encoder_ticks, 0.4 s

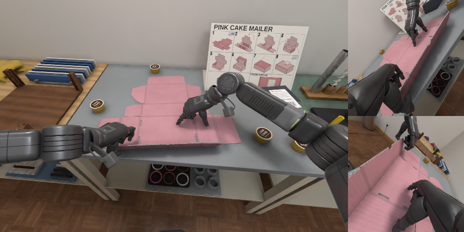R joints 76 35 -68 81 96 -67 -48, 552 -102 772, 2 1 -100, 9 100 1, 72, tips 15 -13 123, 15 105 124, 7 43 75, -10 40 66, -22 39 60. L joints 109 57 -117 131 42 -48 66, 438 145 796, 6 -3 -100, -87 49 -7, 26, tips 16 -19 107, 16 -75 108, 6 -44 74, -9 -40 66, -21 -39 59. Torso joints 184. Base. Head -3 39. Camera 156 -4 1264, 67 -4 -74, -5 -100 1
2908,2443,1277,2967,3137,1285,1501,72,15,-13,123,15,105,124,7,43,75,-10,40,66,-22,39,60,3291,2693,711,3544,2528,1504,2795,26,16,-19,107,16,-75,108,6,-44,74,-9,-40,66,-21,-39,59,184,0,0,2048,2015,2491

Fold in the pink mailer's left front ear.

2889,2441,1267,2962,3132,1294,1497,58,25,9,128,18,92,127,7,43,75,-10,40,66,-21,39,60,3324,2684,691,3497,2612,1577,2687,26,16,-19,107,16,-75,108,6,-44,74,-10,-40,66,-21,-39,60,183,0,0,2048,2014,2490
